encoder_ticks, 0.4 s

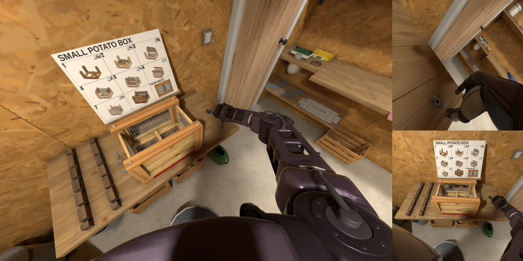R joints 61 33 -91 59 36 -67 96, 587 -292 67, -6 -4 -100, 64 -77 -1, 20, tips 13 17 105, 13 62 106, 5 37 63, -8 34 56, -18 33 50. Torso joints 870. Base. Head -11 54. Camera 123 -17 701, 57 -11 -81, -20 -98 0
2743,2424,1017,2722,2456,1289,3137,20,13,17,105,13,62,106,5,37,63,-8,34,56,-18,33,50,870,0,0,2048,1918,2667

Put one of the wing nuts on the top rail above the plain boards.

2736,2415,1018,2704,2452,1299,3139,20,13,16,105,13,62,106,5,37,63,-8,34,56,-17,33,50,870,0,0,2048,1918,2667
